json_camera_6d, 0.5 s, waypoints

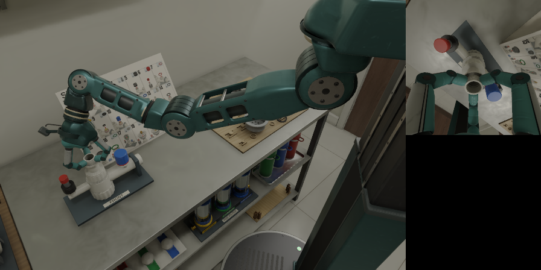R -334 77 837, 2 73 68, 51 -59 63, 26, tips 0 -21 135, 19 11 136, -19 11 136. Base. Camera 783, -2 -73 -68
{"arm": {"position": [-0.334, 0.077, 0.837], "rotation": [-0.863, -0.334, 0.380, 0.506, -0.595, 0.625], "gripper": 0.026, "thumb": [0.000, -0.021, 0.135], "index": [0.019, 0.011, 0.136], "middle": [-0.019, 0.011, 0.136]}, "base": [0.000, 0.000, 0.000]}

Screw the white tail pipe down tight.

{"arm": {"position": [-0.334, 0.077, 0.837], "rotation": [-0.853, -0.345, 0.392, 0.522, -0.588, 0.618], "gripper": 0.036, "thumb": [0.000, -0.027, 0.136], "index": [0.023, 0.014, 0.137], "middle": [-0.024, 0.014, 0.136]}, "base": [0.000, 0.000, 0.000]}
